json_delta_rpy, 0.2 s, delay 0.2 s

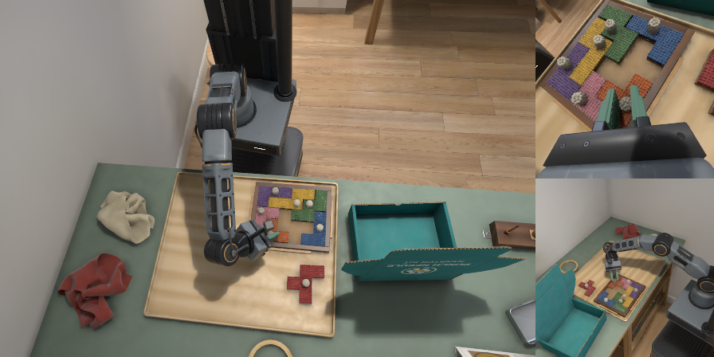R 522 249 52, -57 51 -64, 67 74 0, 19. Base. Camera 806 371 1066, -41 -15 -90, -23 97 -6

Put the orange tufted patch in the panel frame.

{"arm": {"position": {"x": -0.1, "y": 0.2, "z": -1.1}, "grip": 0.31}}
